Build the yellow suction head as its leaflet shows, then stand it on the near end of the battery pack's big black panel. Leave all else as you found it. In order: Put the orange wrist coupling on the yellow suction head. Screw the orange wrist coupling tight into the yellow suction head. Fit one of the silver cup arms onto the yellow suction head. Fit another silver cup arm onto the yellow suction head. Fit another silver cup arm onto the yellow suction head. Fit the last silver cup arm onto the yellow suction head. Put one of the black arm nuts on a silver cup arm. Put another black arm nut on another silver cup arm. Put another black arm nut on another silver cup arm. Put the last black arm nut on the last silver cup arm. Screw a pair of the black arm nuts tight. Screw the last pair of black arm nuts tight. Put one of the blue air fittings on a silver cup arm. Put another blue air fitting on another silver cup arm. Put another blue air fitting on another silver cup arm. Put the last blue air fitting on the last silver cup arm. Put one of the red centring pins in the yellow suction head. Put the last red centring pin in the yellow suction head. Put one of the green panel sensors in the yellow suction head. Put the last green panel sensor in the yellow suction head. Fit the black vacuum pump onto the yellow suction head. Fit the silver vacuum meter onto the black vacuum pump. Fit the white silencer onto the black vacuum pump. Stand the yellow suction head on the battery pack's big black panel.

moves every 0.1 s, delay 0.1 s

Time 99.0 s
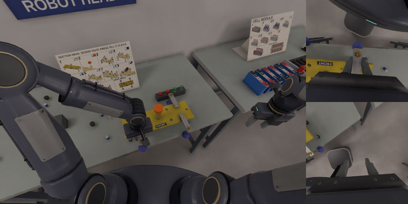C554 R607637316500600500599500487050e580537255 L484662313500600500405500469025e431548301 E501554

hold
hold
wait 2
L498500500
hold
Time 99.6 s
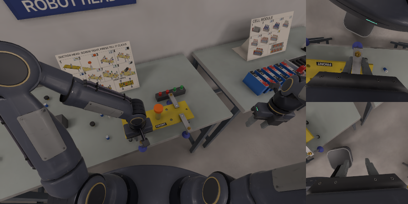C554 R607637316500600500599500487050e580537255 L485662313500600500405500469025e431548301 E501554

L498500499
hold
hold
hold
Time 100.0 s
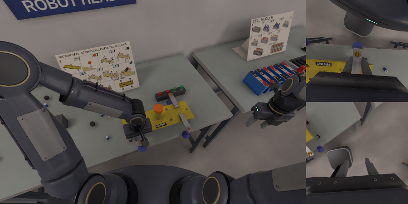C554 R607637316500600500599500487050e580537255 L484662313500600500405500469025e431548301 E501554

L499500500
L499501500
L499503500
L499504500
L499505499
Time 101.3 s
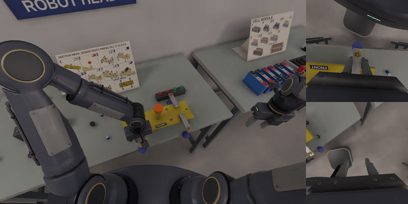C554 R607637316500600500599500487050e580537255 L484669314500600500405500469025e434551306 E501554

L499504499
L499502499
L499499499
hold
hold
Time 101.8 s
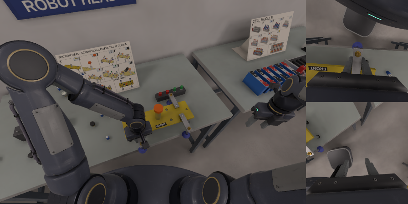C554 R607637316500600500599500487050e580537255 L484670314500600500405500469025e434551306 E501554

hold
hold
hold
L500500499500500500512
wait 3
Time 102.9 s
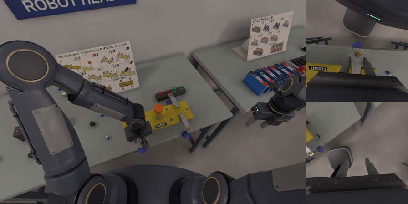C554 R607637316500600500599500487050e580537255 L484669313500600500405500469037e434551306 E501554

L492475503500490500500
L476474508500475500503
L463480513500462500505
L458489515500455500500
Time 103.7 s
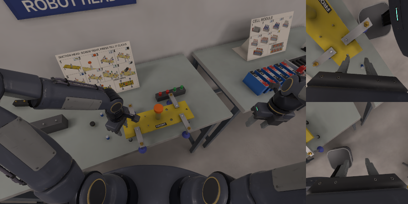C554 R607637316500600500599500487050e580537255 L460659324500600500478500402044e422543287 E501554

L468504511501453501504
L468504512501453500500
L469504512500454500500
L468505512500453500500
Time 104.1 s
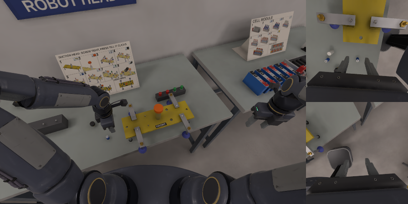C554 R607637316500600500599500487050e580537255 L446661329500600500546500411048e420543285 E501554

L468506512500453501500
L467506512500452501500
L466507512500453500500
L464508513500454500500
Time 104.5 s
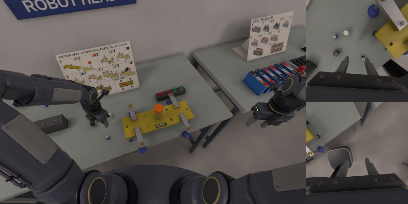C554 R607637316500600500599500487050e580537255 L432664335500600500592500462048e420544288 E501554

L463510514500455500500
L463513514500458500500
L468515511500466500500
L477515508500476501500
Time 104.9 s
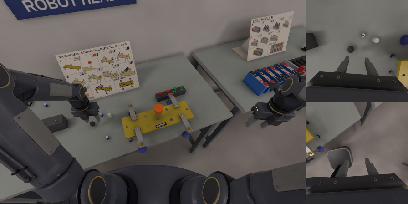C554 R607637316500600500599500487050e580537255 L419669340500600499599500516048e419547292 E501554

L486512504501486501500
L495506501501494500500
L499501500
hold
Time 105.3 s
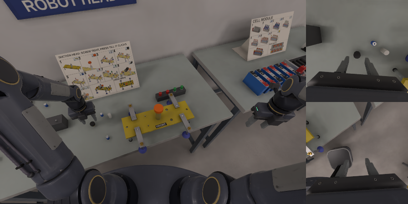C554 R607637316500600500599500487050e580537255 L414673342500600500594500533048e418550297 E501554

hold
hold
hold
L501499498
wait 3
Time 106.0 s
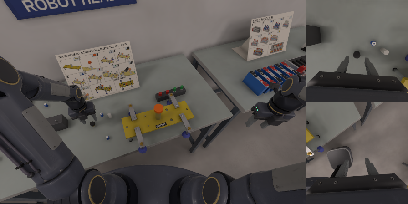C554 R607637316500600500599500487050e580537255 L414673342500600500594500533048e418550297 E501554

L500512500
L499524500
L499527500
L499522499
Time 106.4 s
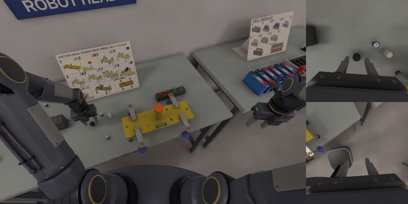C554 R607637316500600500599500487050e580537255 L414681342500600500594500533048e417555303 E501554

L500513499
hold
hold
L500499499500500501460
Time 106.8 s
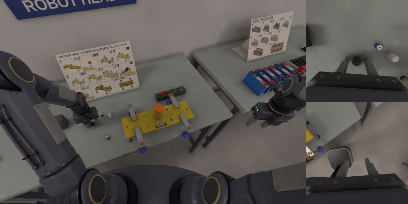C554 R607637316500600500599500487050e580537255 L414684343500600500594500533048e417557305 E501554

L500499499500500501460
L500499499500500500460
hold
hold
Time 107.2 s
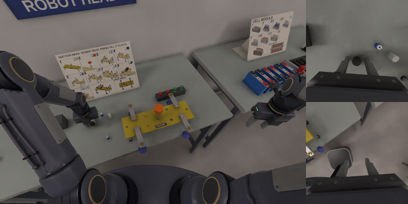C554 R607637316500600500599500487050e580537255 L414684342500600500594500533039e417557305 E501554

L500500499500500500461
hold
hold
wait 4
L502487499
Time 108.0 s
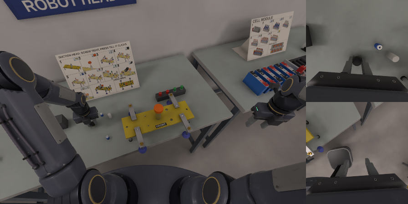C554 R607637316500600500599500487050e580537255 L414684342500600500594500533026e417557305 E501554

L506473500
L522463503
L538462506
L550465509
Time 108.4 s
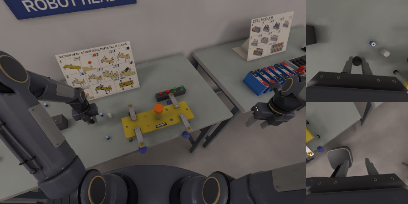C554 R607637316500600500599500487050e581537255 L420673344500600500594500533026e423549298 E501554

L558470510
L561474510
L561477509e521495501
L562478510
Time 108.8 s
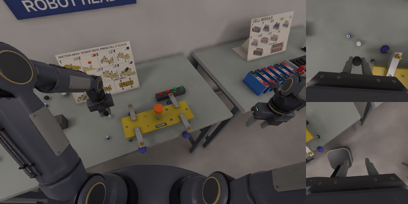C554 R607637316500600500599500487050e580537255 L445660348499600500594501533026e433544296 E501554

L561479510
L562479510
L562479510
L561480510
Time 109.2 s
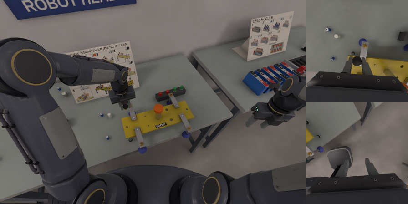C554 R607637316500600500599500487050e580537255 L471651352499600500594501533026e444544299 E501554

L561480510
L563479510
L561481510
L563484510
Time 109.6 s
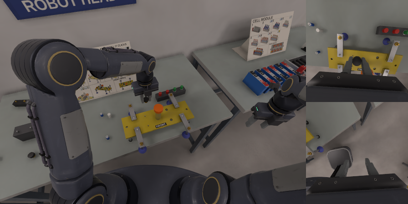C554 R607637316500600500599500487050e580537255 L498643357499600499594501533026e458547303 E501554

L562490510
L560503510
L556518509
L539533506
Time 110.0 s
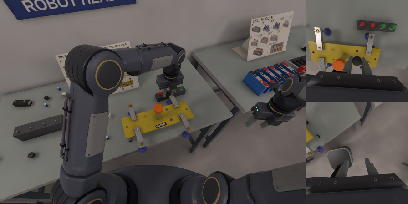C554 R607637316500600500599500487050e580537255 L524642361499600499594501533026e476557309 E501554

L523542504
L509537502
L501525500
L498513499
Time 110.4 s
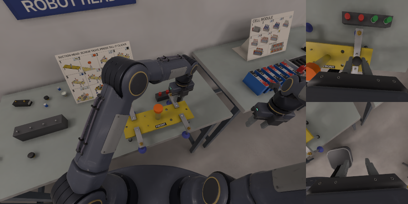C554 R607637316500600500599500487050e580537254 L534657362499600499594501533026e483565313 E501554

L498504499
hold
hold
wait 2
L497499499
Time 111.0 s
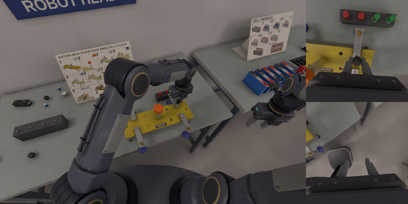C554 R607637316500600500599500487050e580537254 L534659363500600500594500533026e483566313 E501554

hold
hold
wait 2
L500500499
L500502498
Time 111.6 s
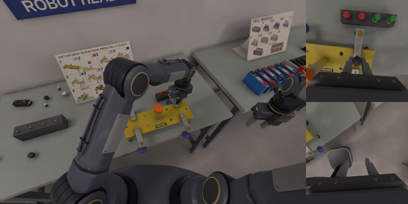C554 R607637316500600500599500487050e580537254 L533659363500600500594500533026e483566313 E501554

L499504498
L499505499
L499505499
L499504499
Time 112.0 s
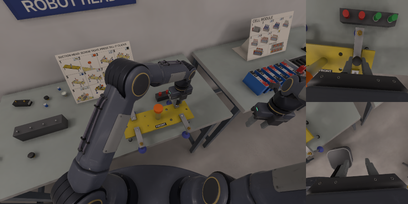C554 R607637316500600500599500487050e580537254 L533661362500600500594500533026e483566314 E501554

L499505499
hold
L499499499
hold
hold
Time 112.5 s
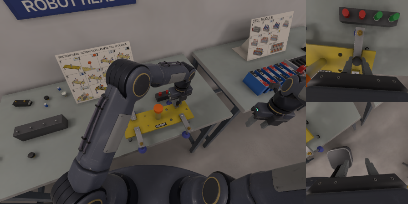C554 R607637316500600500599500487050e580537255 L533662362499600500594501533026e484567314 E501554

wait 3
L499499499500521499500
L499499499500542499500
L499499499500550499500
L499499499500550499500
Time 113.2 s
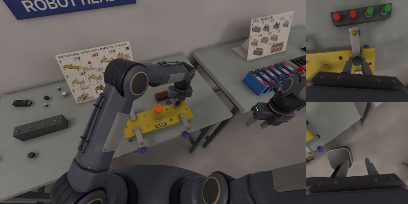C554 R607637316500600500599500487050e580537254 L533662362499600500600501495026e481568316 E501554

L499499499500552499500
L499499499500552499500
L499499499500551499500
L500499499500551499500
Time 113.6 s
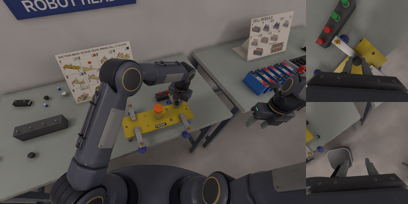C554 R607637316500600500599500487050e580537254 L533663362499600500570501428026e476570320 E501554

L500499499500552499500
L500499499499552499500
L500499499499551499500
L500499499500552499500
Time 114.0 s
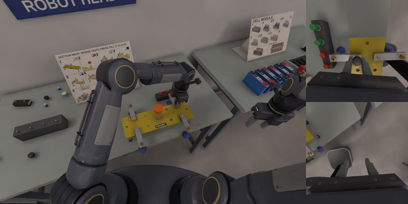C554 R607637316500600500599500487050e580537254 L533663362500600500511500401026e474572322 E501554

L500499499500552499500
L500499499500551499500
L500499499500551499500
L500499499500552500500
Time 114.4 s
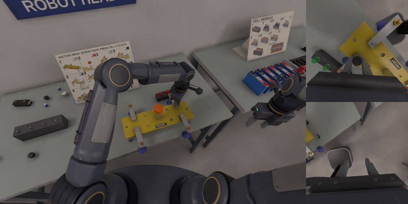C554 R607637316500600500599500487050e580537254 L533663362500600500432500427026e469576326 E501554

L499499499500551500500e493511508
L499499499500548499500
L499499499500530499500
hold
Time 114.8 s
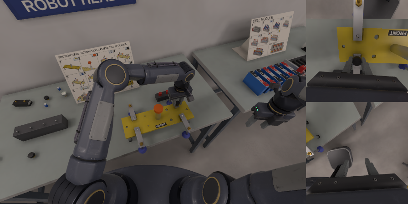C554 R607637316500600500599500487050e580537254 L533663362501600500402501482026e467579328 E501554

L499499499500502500500
hold
hold
L499499499500500500513
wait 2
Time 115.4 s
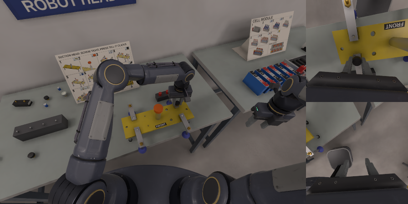C554 R607637316500600500599500487050e580537254 L533663362500600500400500492026e467579328 E501554

hold
hold
hold
L499498498
L499487498500499500500
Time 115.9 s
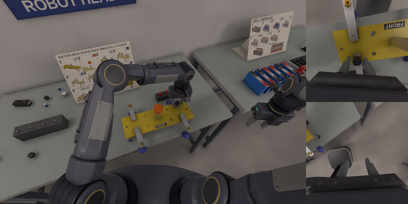C554 R607637316500600500599500487050e580537254 L533663362500600500400500492039e467579328 E501554

L498473498500497500500
L490457496500492500500
L480450493500486500500
L465456487500480500500
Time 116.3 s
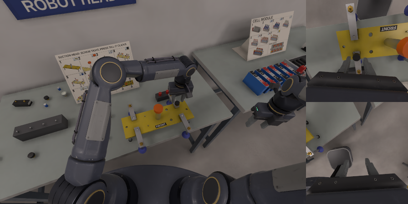C554 R607637316500600500599500487050e580537254 L531649361500600500401500484039e462570324 E501554

L450468483500477500503
L441484480500475500500e451471477
L438495478500473501500
L437503477499470501500
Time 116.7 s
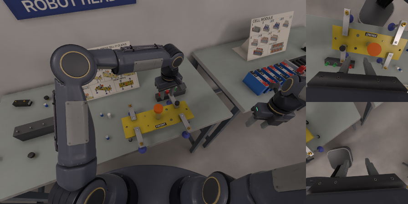C554 R607637316500600500599500487050e580537254 L510638355501600501413501451039e442556314 E501554

L439508478499469500504
L436511478499467500500
L438511478500467500500
L439510478500466500500
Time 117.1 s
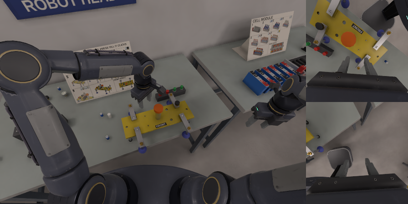C554 R607637316500600500599500487050e580537255 L484642346500600500444500417044e428547299 E501554

L438510477499464500503
L438511478499463500500
L439511478499463500500
L439511478500463501500
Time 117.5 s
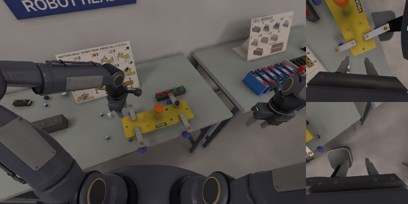C554 R607637316500600500599500487050e580537255 L458646337501600500494500400047e420542283 E501554

L438510478500462501503
L439510478500463500500
L439510478499464500500
L438511477499463501500
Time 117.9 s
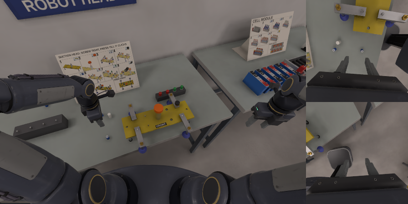C554 R607637316500600500599500487050e580537255 L432651328501600500548500412050e417540271 E501554

L440511478500464501500
L439511478500465500500
L438510478500465500500
L439510479500467501500
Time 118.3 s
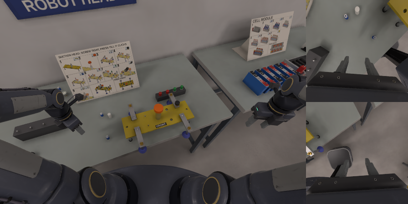C554 R607637316500600500599500487050e580537255 L406656319501600500586499449050e415540267 E501554

L438511478500468501500
L439511478500470501500
L439512478500472500500
L440513479500475500500
